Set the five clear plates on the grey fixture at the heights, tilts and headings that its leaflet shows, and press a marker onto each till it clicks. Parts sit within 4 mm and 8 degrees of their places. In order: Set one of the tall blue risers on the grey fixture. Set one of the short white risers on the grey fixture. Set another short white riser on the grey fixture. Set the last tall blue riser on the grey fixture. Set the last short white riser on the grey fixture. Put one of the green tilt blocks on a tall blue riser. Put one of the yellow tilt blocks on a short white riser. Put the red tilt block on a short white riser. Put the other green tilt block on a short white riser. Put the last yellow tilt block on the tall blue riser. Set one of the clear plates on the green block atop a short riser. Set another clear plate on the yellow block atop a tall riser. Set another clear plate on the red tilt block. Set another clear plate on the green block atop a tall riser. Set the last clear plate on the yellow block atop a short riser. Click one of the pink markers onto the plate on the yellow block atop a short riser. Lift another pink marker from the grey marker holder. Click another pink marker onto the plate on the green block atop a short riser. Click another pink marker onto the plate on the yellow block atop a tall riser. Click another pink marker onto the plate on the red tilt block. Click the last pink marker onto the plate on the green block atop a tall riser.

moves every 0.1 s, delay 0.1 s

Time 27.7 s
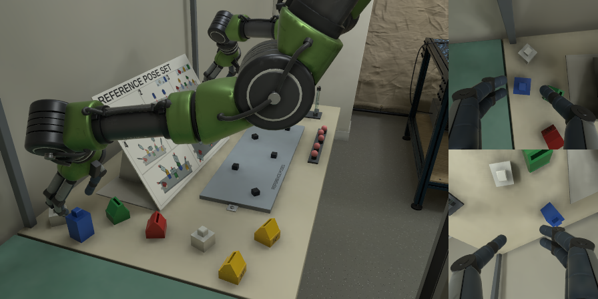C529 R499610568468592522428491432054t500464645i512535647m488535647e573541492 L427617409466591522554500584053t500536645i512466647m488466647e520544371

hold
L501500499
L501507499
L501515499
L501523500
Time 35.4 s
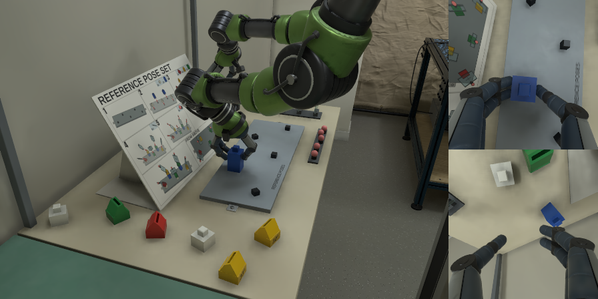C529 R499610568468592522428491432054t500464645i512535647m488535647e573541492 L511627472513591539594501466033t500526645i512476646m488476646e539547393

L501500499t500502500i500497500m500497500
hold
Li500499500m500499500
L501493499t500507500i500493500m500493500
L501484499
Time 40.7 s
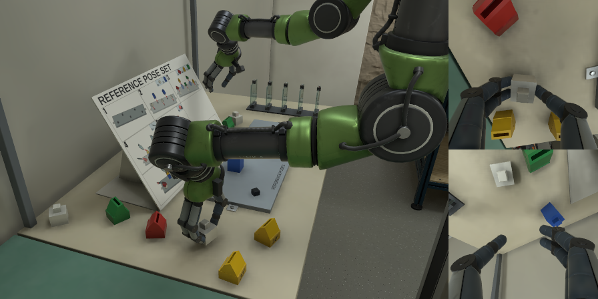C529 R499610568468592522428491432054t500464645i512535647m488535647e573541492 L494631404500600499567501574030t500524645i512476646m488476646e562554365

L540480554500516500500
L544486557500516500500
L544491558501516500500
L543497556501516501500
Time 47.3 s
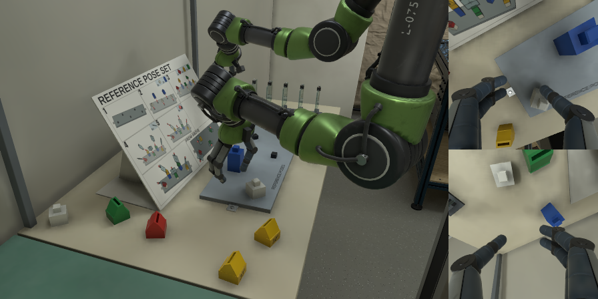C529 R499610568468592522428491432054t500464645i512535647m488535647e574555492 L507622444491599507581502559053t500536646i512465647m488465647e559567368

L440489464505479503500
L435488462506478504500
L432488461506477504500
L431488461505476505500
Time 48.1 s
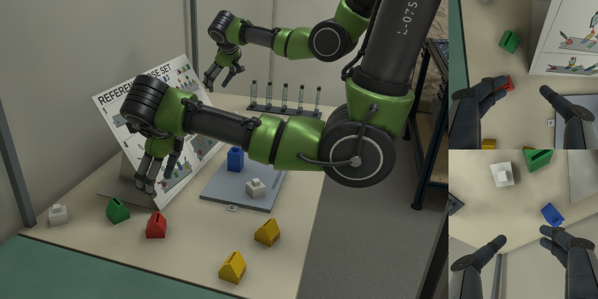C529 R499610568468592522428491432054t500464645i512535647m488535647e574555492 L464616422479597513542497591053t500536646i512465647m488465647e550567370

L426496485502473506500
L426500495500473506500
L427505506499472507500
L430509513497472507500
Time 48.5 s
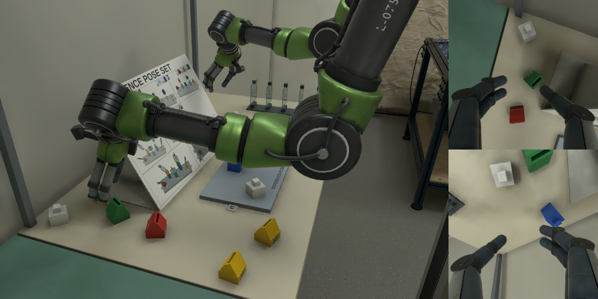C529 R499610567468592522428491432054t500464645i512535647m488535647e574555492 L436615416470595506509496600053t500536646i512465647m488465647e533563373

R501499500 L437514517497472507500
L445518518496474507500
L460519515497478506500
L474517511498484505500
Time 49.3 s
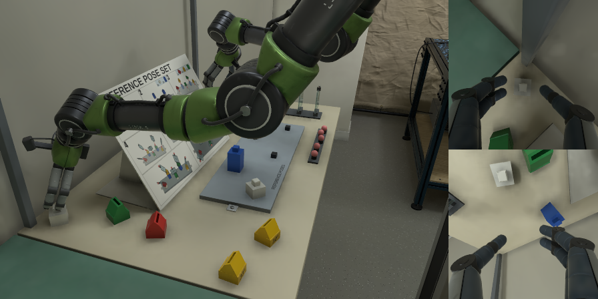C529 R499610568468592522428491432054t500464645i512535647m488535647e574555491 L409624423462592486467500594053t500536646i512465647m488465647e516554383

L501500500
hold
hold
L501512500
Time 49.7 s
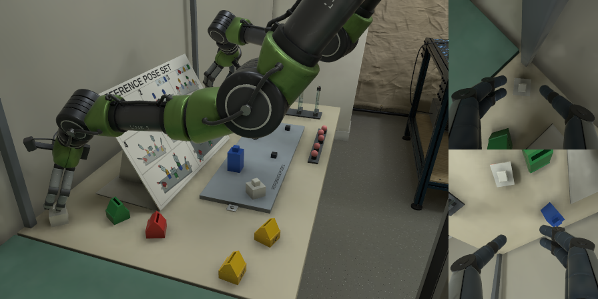C529 R499610568468592522428491432054t500464645i512535647m488535647e574555491 L409624423462591486466500594053t500536646i512465647m488465647e516554383

L502524500t500497500i500503500m500503500
L502533500t500494499i500504500m500504500
L501531500t500497500i500503500m500503500e485492506
L501521499t500493498i500505499m500505499
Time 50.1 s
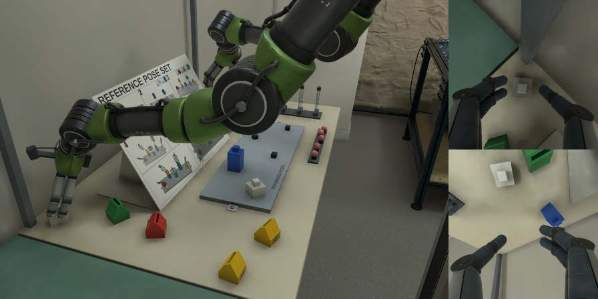C529 R499610568468592522428491432054t500464645i512535647m488535647e574555491 L409631423462591486466500594049t500533646i512467647m488467647e513552384

L501510499t500501500i500501500m500501500
hold
L502500499t500497501i500503501m500503501
Li500505500m500505500
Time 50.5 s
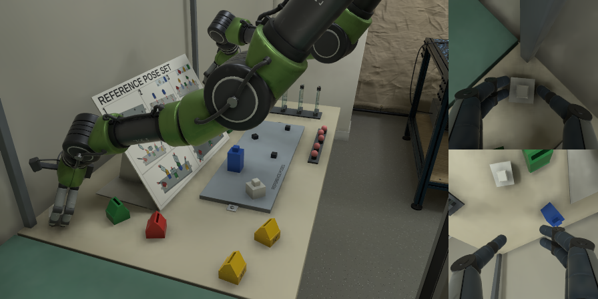C529 R499610568468592522428491432054t500464645i512535647m488535647e574556491 L409636423461591486466500594044t500531645i512470646m488470646e511551385

hold
Lt500495500i500505500m500505500
Lt500499500i500501500m500501500
Lt500492498i500506499m500506499
Lt500486495i500511497m500511497
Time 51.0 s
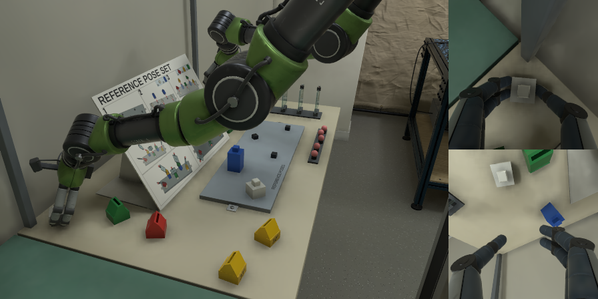C529 R499610568468592522428491432054t500464645i512535647m488535647e574556491 L409636423461591486466500594034t500526646i512474647m488474647e511551385

Lt500483494i500513496m500513496
Lt500485495
Lt500487496m500512497
Lt500488496i500512497
hold
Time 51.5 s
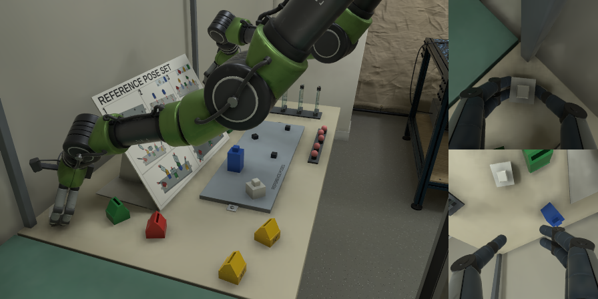C529 R499610568468592522428491432054t500464645i512535647m488535647e574556491 L409636423462591486466500594031t500523645i512476646m488475646e511551385

Li500511497m500511497
Lt500488497
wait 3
L502498499
hold
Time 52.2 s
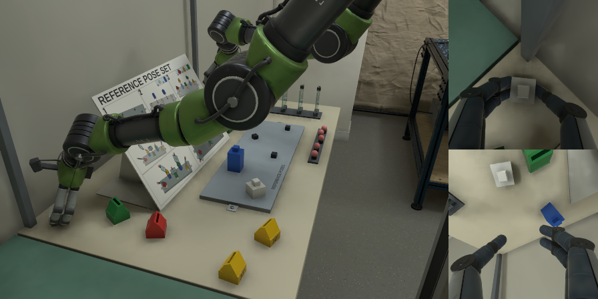C529 R499610568468592522428491432054t500464645i512535647m488535647e574556491 L409636423462591486466500594031t500524645i512476646m488475646e511551385

hold
Lt500489497i500510498m500510498
hold
hold
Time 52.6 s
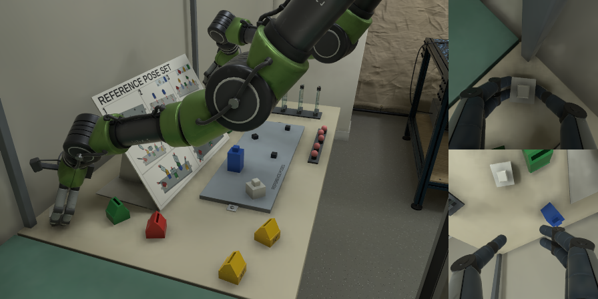C529 R499610568468592522428491432054t500464645i512535647m488535647e574556491 L410636423462591486466500594031t500524645i512476647m488475646e512552385

L503491499500502500500t500490497i500510497
L506483498501505500500
L515474495502511499500t500491497i500509497m500509497
L526469491503519499500m500508498
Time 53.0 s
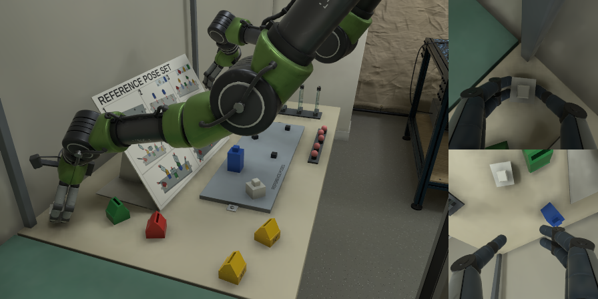C529 R499610568468592522428491432054t500464645i512535647m488535647e574556491 L411632423461592489471499596031t500524645i512476647m488476647e515554383

L539467487504525499500t500490497
L550467485505529499500t500487496i500510497m500510497
L559470486505531499500t500485495i500512496m500512496
L564473489505532499500t500484495i500513496m500513496
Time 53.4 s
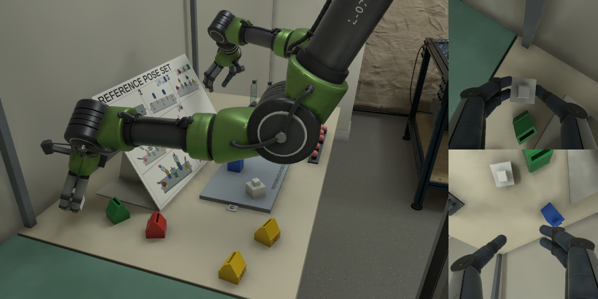C529 R499610568468592522428491432054t500464645i512535647m488535647e574556491 L423623419461592503497495600031t500524645i512476646m488476646e526561376

L568477497504532500500
L570480505503532500500
L572484515502531500500
L572487523501530500500
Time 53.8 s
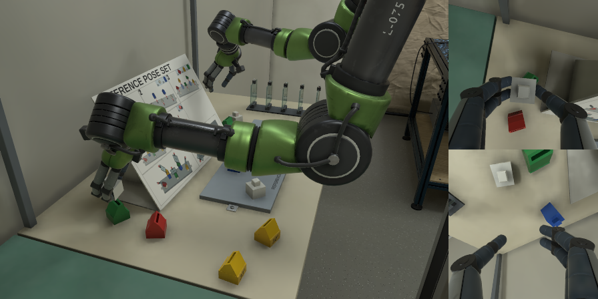C529 R499610568468592522428491432054t500464645i512535647m488535647e574556492 L446615418465591521533491594031t500524645i512476646m488476646e542566370

L571489530500529501500
L569491536500529501500
L568493540500528501500
L567494543500528501500
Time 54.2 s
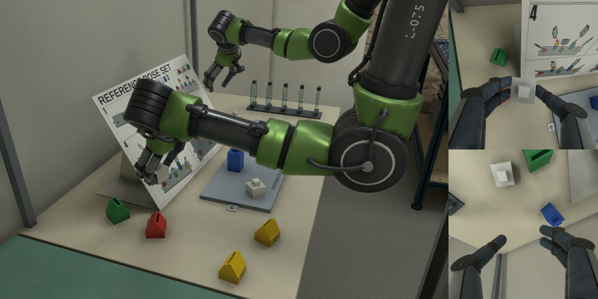C529 R499610568468592522428491432054t500464645i512535647m488535647e574556492 L470611429472591531563492578031t500524645i512476646m488476646e554568368

L566495545500528501500
L565496546500528501500
L564497547500527502500
L564498547500527502500
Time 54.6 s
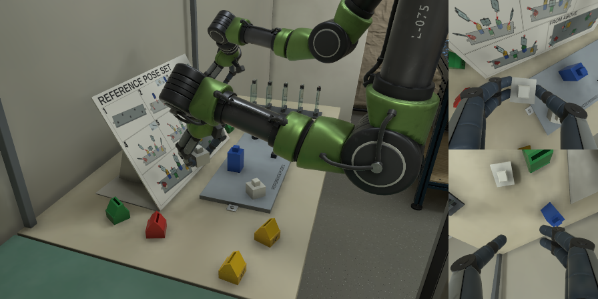C529 R499610568468592522428491432054t500464645i512535647m488535647e574556492 L492610443482591538584494554031t500524645i512476646m488476646e560568367

L563499548500527502500
L563501549500528502500
L561505550500528502500
L559509552500528502500
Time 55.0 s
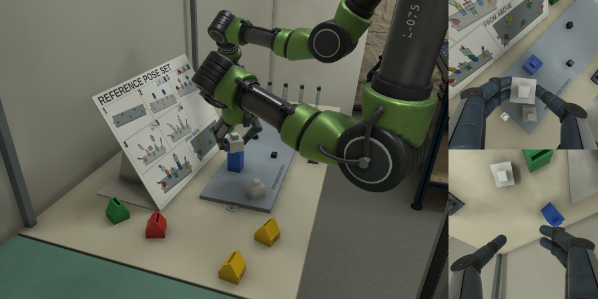C529 R499610568468592522428491432054t500464645i512535647m488535647e574556492 L513610459491591542597498526031t500524645i512476646m488476646e560568368

L555516553500529502500
L551522553500529502500
L544529550500529503500
L537533545499527503500
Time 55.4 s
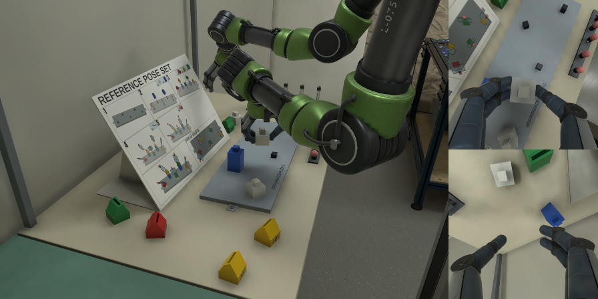C529 R499610568468592522428491432054t500464645i512535647m488535647e574556492 L531616477502591542600501493031t500524645i512476646m488476646e555567377

L527532534499523502500
L518526523499517502500
L510516511500510501500
hold
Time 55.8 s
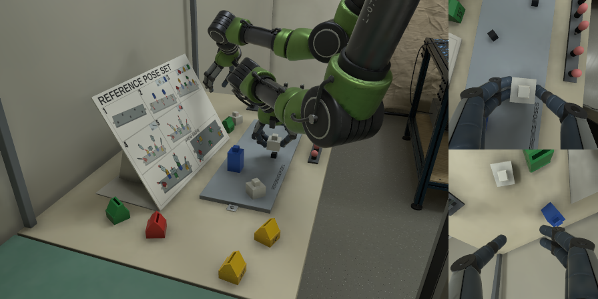C529 R499610568468592522428491432054t500464645i512535647m488535647e574556492 L540626488510591539595503469031t500524645i512476646m488476646e551564391

Lt500487496i500511497m500511497
L501500499t500490498i500509498m500509498
hold
Lt500489497
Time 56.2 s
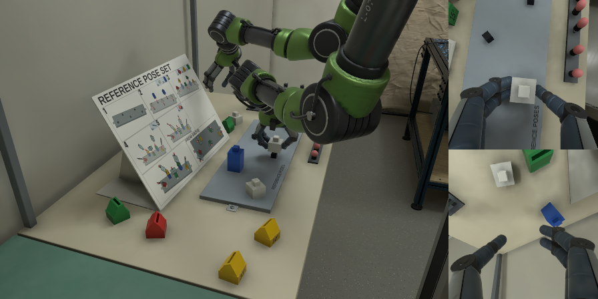C529 R499610568468592522428491432054t500464645i512535647m488535647e574556492 L541627488511591539594504466031t500524645i512476646m488476646e550563393

L500501499500501499500t500489497
L499504500499501498500
L498506500499501498500t500490498i500508498m500508498
L499507499
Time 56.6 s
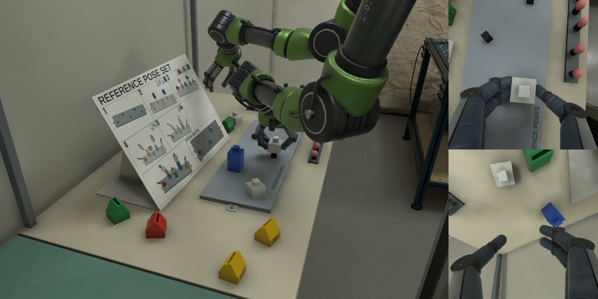C529 R499610568468592522428491432054t500464645i512535647m488535647e574556492 L541628489512591539594502466031t500524645i512476646m488476646e550563394

L499506499t500491498m500507498
L500506499i500507498
L500506499t500492497
L500509499i500506498m500506498
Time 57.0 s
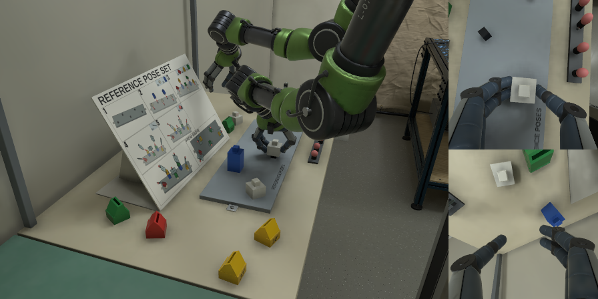C529 R499610568468592522428491432054t500464645i512535647m488535647e574556492 L540630489513592538594501465031t500525646i512476646m488476646e549563395

L500509499
L500508499i500507498m500507498
L500505499t500490498i500509498m500508498
Lt500488497m500509498
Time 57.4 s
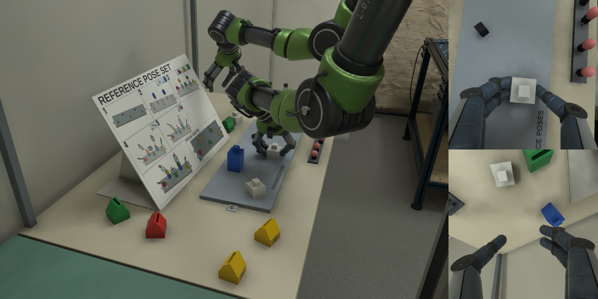C529 R499610568468592522428491432054t500464645i512535647m488535647e574556492 L540634489513592538594501465031t500524645i512476646m488476646e549562396

Lt500487496i500511497m500510497
Lt500485496i500512497m500512497
Lt500484495i500513496m500513496
hold
Lt500488496i500510497m500510497
Lt500496499i500503499m500503499
Lt500501500i500499500m500499500
Lt500502500i500498500m500497500
Lt500503500i500497500m500496500
Lt500503500i500497500
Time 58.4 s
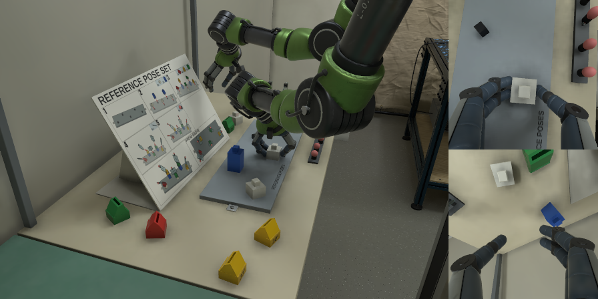C529 R499610568468592522428491432054t500464645i512535647m488535647e574556492 L540634489513591538594501465034t500527645i512475646m488475646e549562396

L501501498m500496501
Lm500496501
Li500499500m500495501
hold
Lm500495501
Lm500495502
R499499498500499500500 L500499499t500504500i500496500m500490502
R491499495501493500500 L500489499t500509500i500491500m500484501
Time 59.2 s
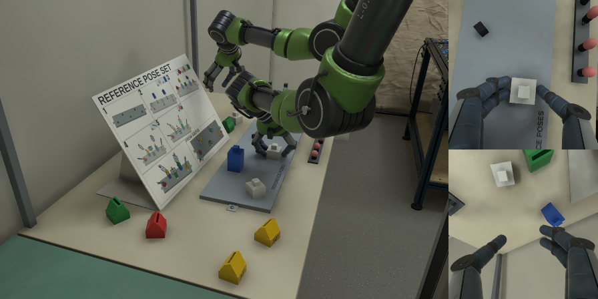C529 R499610568468592522428491431054t500464645i512535647m488535647e574556492 L540634489513591538594502465041t500530645i512471646m488472646e549562396

R481500491502486500500 L500478498500499499500m500482501
R468501485503475500500 L498467494500493498500m500492500
R459503481504467500500 L495461487499486497500m500501500
R455507479505462500500 L488460476498477496500m500505499
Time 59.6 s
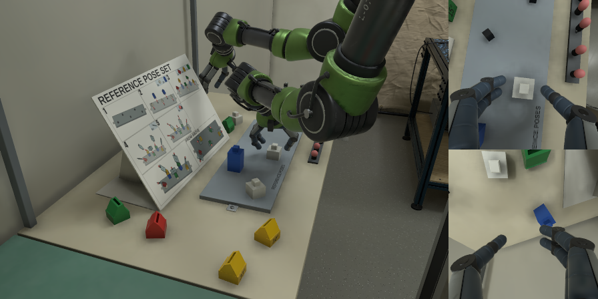C529 R492610565464592517442493419054t500464645i512535647m488535647e573555491 L540626488512591539595500469060t500538645i512464646m488458647e549563394

R458512480506461500500 L482462465497470494500
R469516485506467500500 L474468456496466493500m500503500
R480516490505474500500 L468473451496464492500
R490511494503484500500 L463479448496463492500
